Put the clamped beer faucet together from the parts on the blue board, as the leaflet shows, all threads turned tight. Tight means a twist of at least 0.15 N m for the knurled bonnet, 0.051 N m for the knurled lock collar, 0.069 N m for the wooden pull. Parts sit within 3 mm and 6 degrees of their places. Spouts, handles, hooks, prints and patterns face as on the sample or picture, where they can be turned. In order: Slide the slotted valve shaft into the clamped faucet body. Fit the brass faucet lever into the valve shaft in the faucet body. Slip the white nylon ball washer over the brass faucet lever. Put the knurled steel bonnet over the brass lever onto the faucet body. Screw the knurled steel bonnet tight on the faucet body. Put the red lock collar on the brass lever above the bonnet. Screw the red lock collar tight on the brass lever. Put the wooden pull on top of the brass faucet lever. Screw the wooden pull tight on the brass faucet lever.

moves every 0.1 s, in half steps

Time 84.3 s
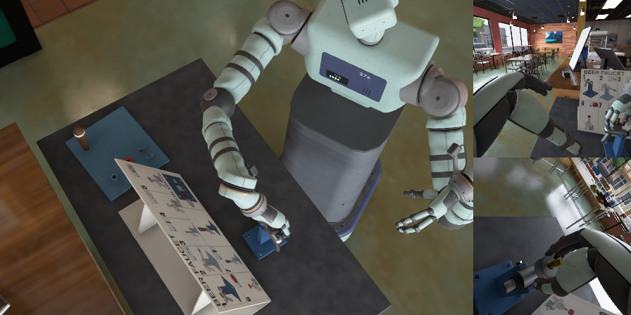C563 R528843377500600500592500461034t513516604i520563605m505563605e494818455 L598796370423562512535526590081t513510603i518411604m503411605e647848391

R502496502500404500500t500501500i500499500m500498500
R500496504500426500500t500507500i500493500m500493500
R502496504500452502500t500509500i500492500m500492500
R500496506500474504500t500506499i500497499m500498499
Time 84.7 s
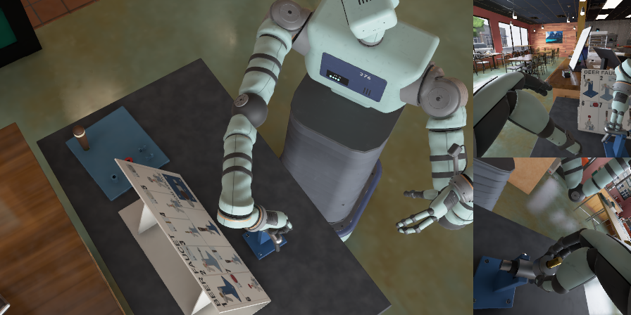C563 R529843377501600500600499509024t513520604i520558606m505556605e514807444 L598796370423562512535526590081t513510603i518411604m503411605e648848391

R501496510500500502500t501513497i499494498m500495498
R499496508498522502500t502521493i499490497m500492496
R497496508498544502500t502517495i499494498m500495498
R499496508500576500500t503516495i499493498m500495498e410562549
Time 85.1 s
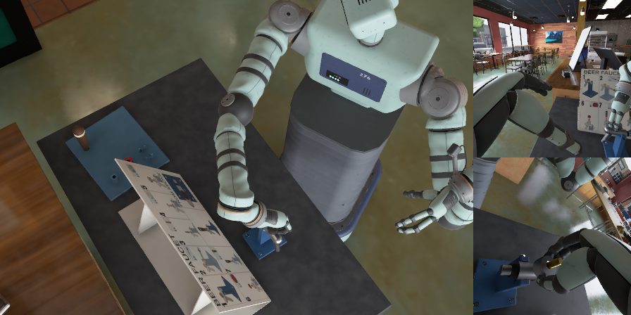C563 R528843377499600500599501485021t511522604i520558605m505556604e506812447 L598796370423562512535526590081t513510603i518411604m503411605e647848391

R501496508500600500500t504519494i499490497m500493497
R500496506498608500500t504520493
R502496506498610498500t505522493i499487497m499490497
R502496506498610498500
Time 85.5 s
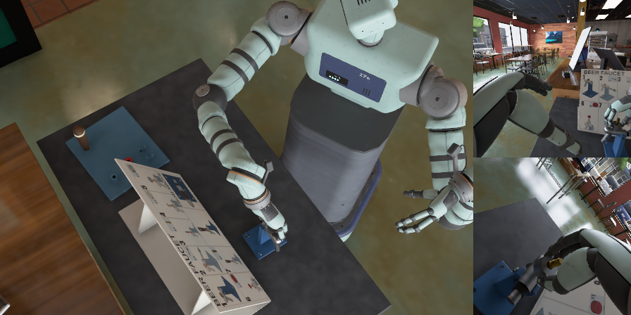C563 R528843377499600501557501418021t511523604i520557605m505556604e489820459 L598796370423562512535526590081t513510603i518411604m503411605e648848391

R502496506498610498500i498488497e479482516
R504496504498610498500
R504496502498602500500
R504496502498576500500
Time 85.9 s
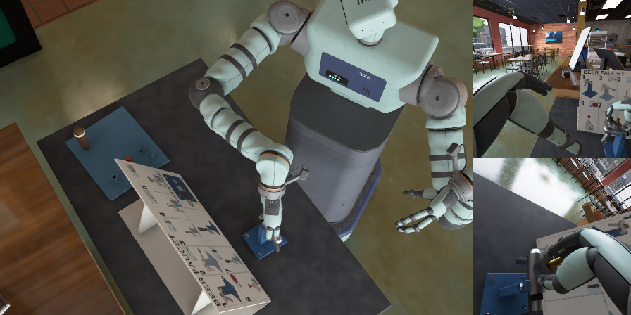C563 R528843378500600500485500401021t511523604i520557605m504555604e487814460 L598796371423562512535526590081t513510603i518411604m503411605e648848391

R504496502498546500500
R502496500500522500500
hold
hold
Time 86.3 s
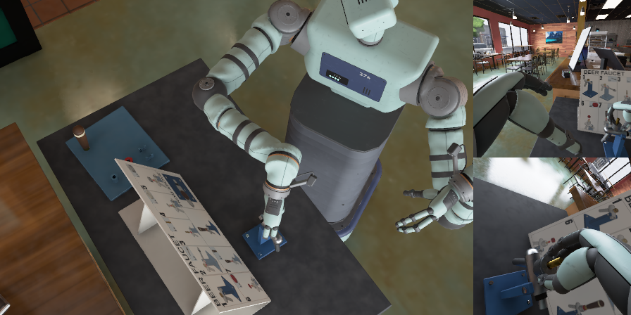C563 R528843378500600500470500405021t511523604i520557605m504555604e489811458 L598796371423562512535526590081t513510603i518411604m503411605e648848391

R502496502500516500500
R502496502500536500500t507522492i499487496
R504496500500568500500
R504496500500592500500
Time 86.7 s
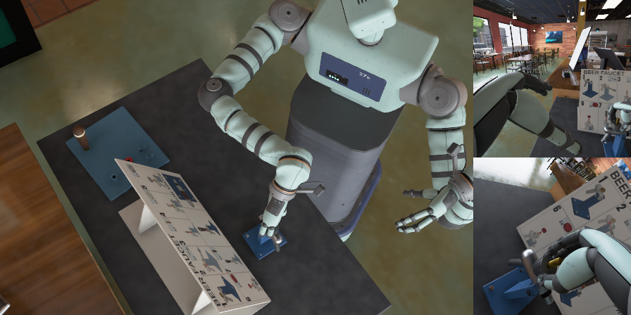C563 R528843378501600501438501422020t511523604i521557605m504555604e493807455 L598796371423562512535526590081t513510603i518411604m503411605e648848391

R502496500498578502500
R502496500498550502500
R502494500498526502500
hold
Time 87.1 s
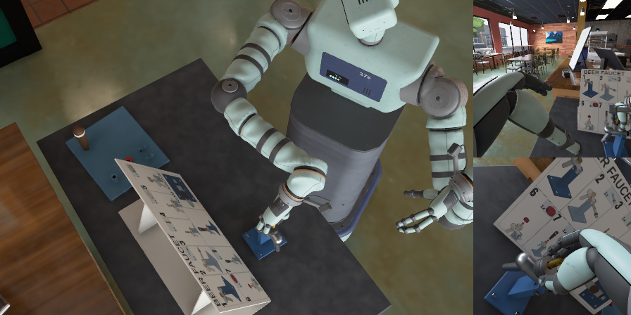C563 R528843378499600500416499445020t509523604i521557605m504555605e501801450 L598796370423562512535526590081t513510603i518411604m503411605e647848391

Rt510522493m500490496
R500496500500502500500
hold
Rt509517495i497491498m500492497
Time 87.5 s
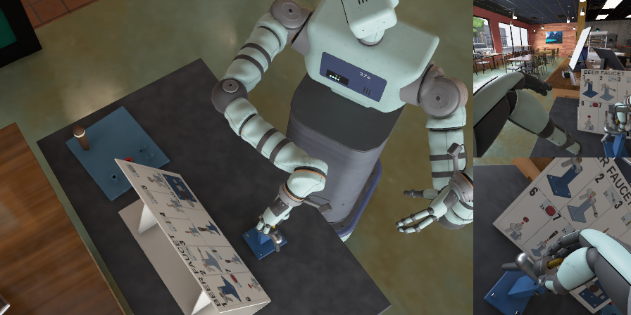C563 R528843378499600500416500446020t509523604i521557605m504555604e501801450 L598796371423562512535526590081t513510603i518411604m503411605e648848391

Rt503506499i499497499m500497499
Rt500499500i500501500m500501500
Rt500499500i501501500m500501500
R500496502500500500500t501499500i501502500m500502500
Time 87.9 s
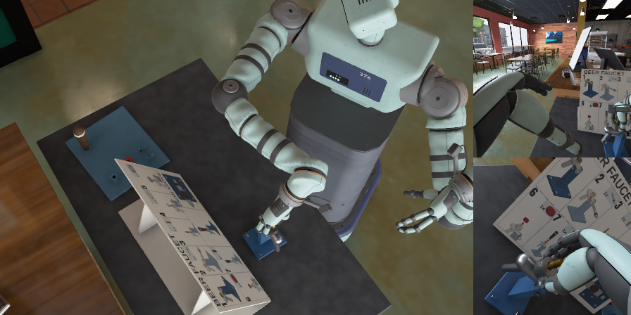C563 R529843378499600500416500446024t508521604i521558605m504557605e502801449 L598796370423562512535526590081t513510603i518411604m503411605e648848391

R500496502500484500500t501498500i500503500m500502500
R500496502500464500500t502494500i500505500m500505500
R498498502500434498500t504494500i499504500m501506500
R498498504500408498500t504496500i499502500
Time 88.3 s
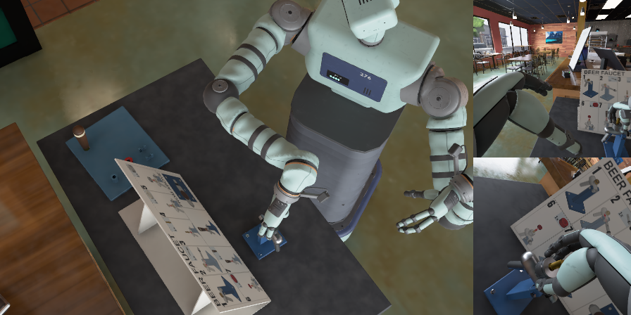C563 R529843377500600501442501419034t510516604i521563605m505563605e496805453 L599796370423562512535526590081t513510603i518411604m503411605e648848391

R498496504500396500500t503499500m501502500
R498496504500394500500
R498498502498394500500m500499500
R498498502498394498500
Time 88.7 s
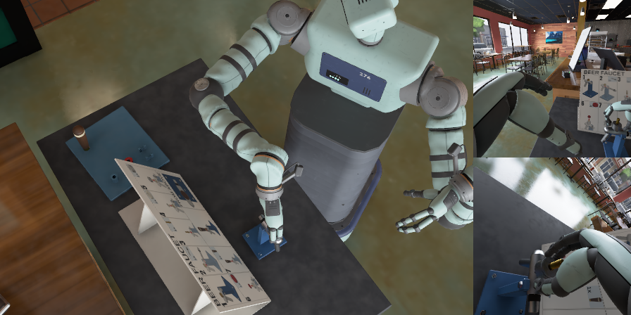C563 R529843378499600500518501402035t512515604i520563605m505563605e487816461 L598796371423562512535526590081t513510603i518411604m503411605e648848391

R498496502500394498500
R498496502500398500500t500503500i500498500m500498500
R500496502500420500500t500508500i500492500m500493500
R502496502500450500500t500504500i500496500m500496500
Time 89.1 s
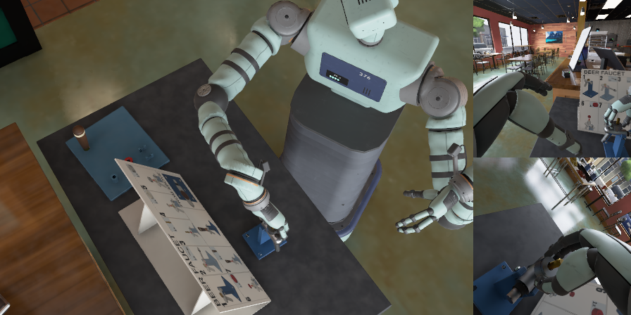C563 R528843377500600500574501433027t512519604i520559605m505559605e489819459 L598796370423562512535526590081t513510603i518411604m503411605e648848391

R500496502498488500500t501506499
R500498504498524500500t501514497i499495499m500495498
R498498504500558500500t502523493i498491497m500491496
R500498504500584500500i498490497e479494518
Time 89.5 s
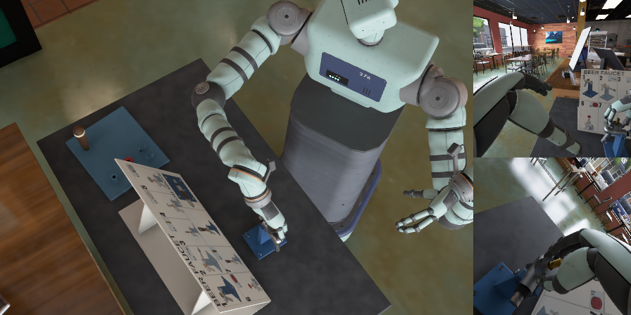C563 R528843378499600500555501416022t511523604i520557605m506557604e488819460 L598796371423562512535526590081t513510603i518411604m503411605e648848391

R500496502500594500500t504522493i498489497m499489497
R500496500498590500500
R498496500498570500500t509521493
R496496502500546498500t511522493m499489496
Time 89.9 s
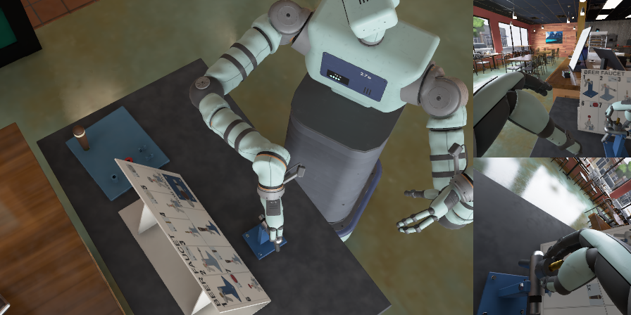C563 R529843377499600500500500400021t506523603i520555604m505557605e486814461 L599796370423562512535526590081t513510603i518411604m503411605e647848391

R496496502500524498500
R496496502500508500500t513523493
hold
Rt514523492
R498496502500500500500
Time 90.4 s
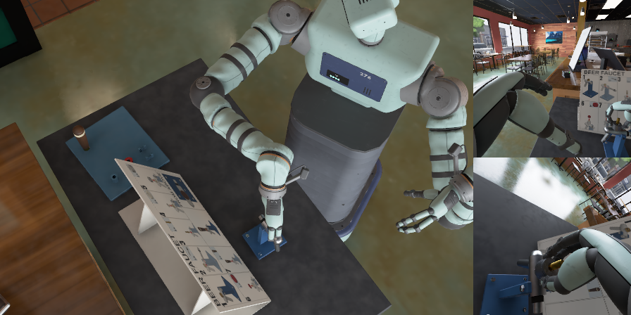C563 R529843377500600500494500400020t506523604i520555605m505557605e487813460 L598796370423562512535526590081t513510603i518411604m503411605e647848391

Rt515523492
hold
hold
R500496502500500500500t516523491
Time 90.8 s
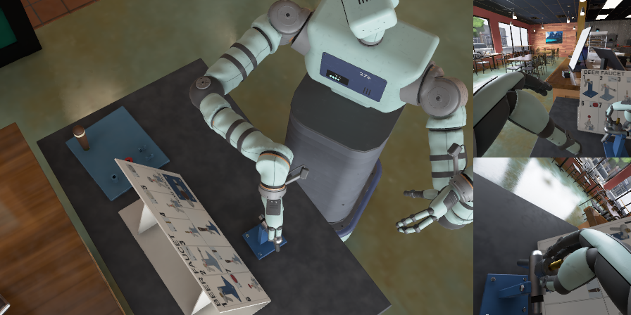C563 R529843377499600500495500400021t507523604i520555605m505557605e487813460 L598796370423562512535526590081t513510603i518411604m503411605e647848391

hold
hold
hold
Rt514523492
R498496502500504500500t508511498i499496499m500495498
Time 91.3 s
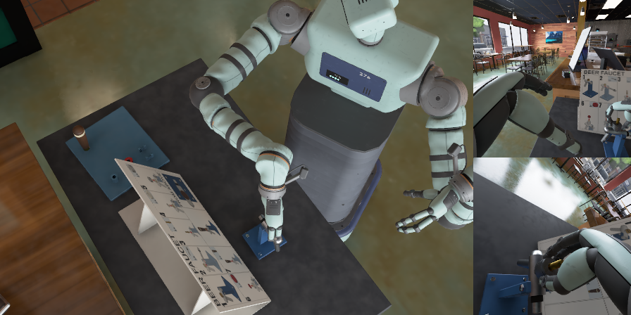C563 R529843378499600500496500400021t508523604i520555605m505557605e487813460 L598796371423562512535526590081t513510603i518411604m503411605e647848391

Rt500499500i500501500m500500501
Rm500501500
R496494502t501499500i500502500m500502500
R496476502t502498500i500503500m500502499
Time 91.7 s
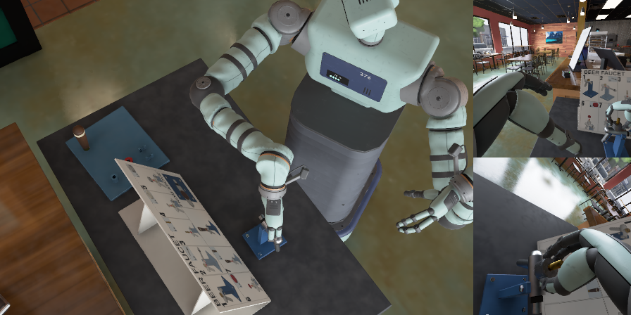C563 R529843377499600500495500400025t506520604i521557605m505559605e487813460 L598796370423562512535526590081t513510603i518411604m503411605e648848391

R498456504t502497500i500504500m500503500
R501438512t503493500i499506500m500506500
R498434522500498500500t504497500i499503500m500502500
R484454555500494500500
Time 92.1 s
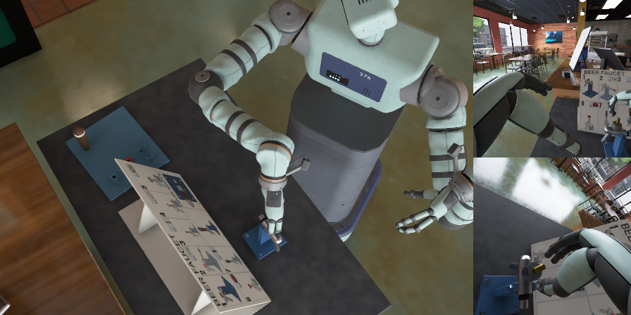C563 R528831379499600499495499400035t510515604i520562605m505563605e486806461 L598796370423562512535526590081t513510603i518411604m503411605e648848391

R471482589502490500500
R458500604502488498500
R452510604502490498500t501501500
R446516599502490500500
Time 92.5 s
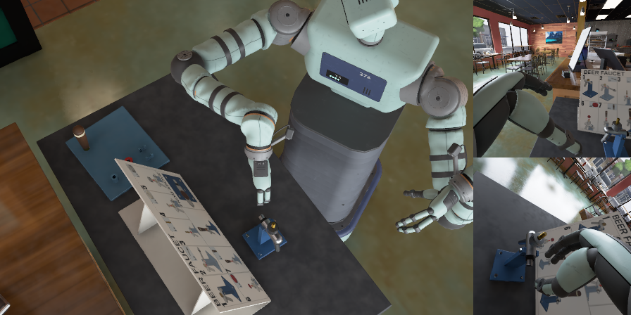C563 R520830399500600499502499400033t512516604i520562605m505562605e473806478 L598796371423562512535526590081t513510603i518411604m503411605e647848391

R441520593502490500500
R437524589502490500500
R431524586502490500500
R424526578502490500500e481518610
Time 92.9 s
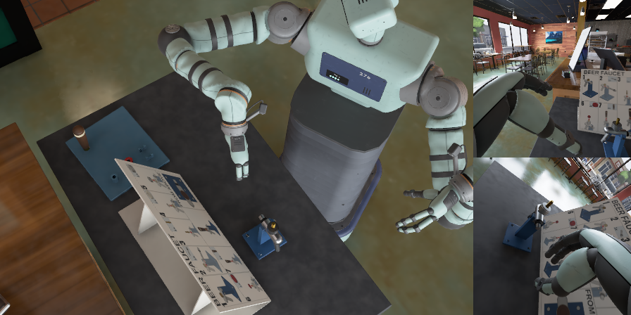C563 R506835419500600499510499400033t512517604i520562605m505562605e464809502 L598796371423562512535526590081t513510603i518411604m503411605e647848391

R420528573502490500500e491512607
R415532565502490500500
R412532559502490500500
R408532552502492500500
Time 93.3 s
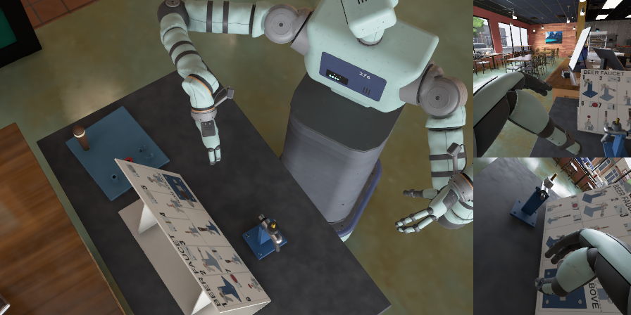C563 R488842433500600500517500402033t512517604i520562605m505562605e463810526 L598796371423562512535526590081t513510603i518411604m503411605e647848391

R405532544500492502500
R403532536500490502500
R402532530500490502500
R400534524500490502500
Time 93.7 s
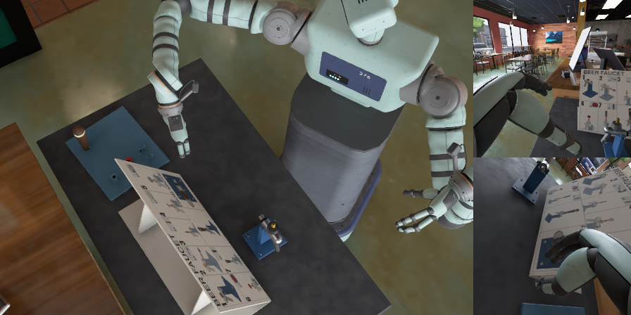C563 R466850441500600499524499403033t512517604i520562605m505562605e465809536 L598796371423562512535526590081t513510603i518411604m503411605e647848391

R399534516502490502500
R398534508502490502500
R400534502500490502500
R405532496500490502500
